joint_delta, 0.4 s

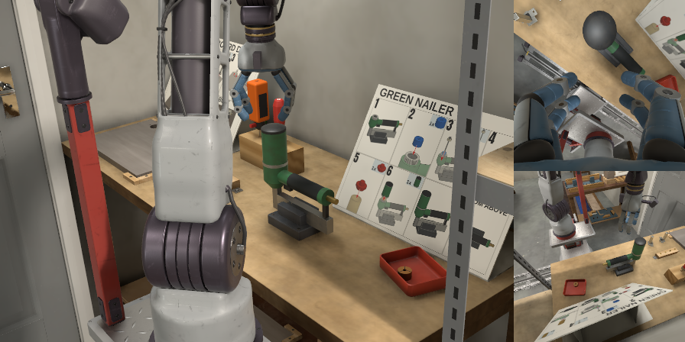R joints -41 12 103 0 65 88, 659 316 278, 0 0 -100, 68 -74 0, 58, tips 19 -37 146, 18 37 146, -18 37 146, -18 -37 146. Torso joints 386. Camera -124 -750 744, 53 74 -41, 80 -60 -6

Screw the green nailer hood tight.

R500494507500503500499t500500500i500500500m500500500r500500500
